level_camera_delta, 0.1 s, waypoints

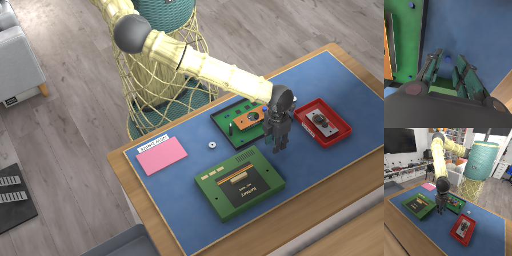R 161 1378 989, 0 100 0, 48 0 -88, 32. Camera 1429, -7 79 61, 100 9 0

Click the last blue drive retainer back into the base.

R500506501500499500500
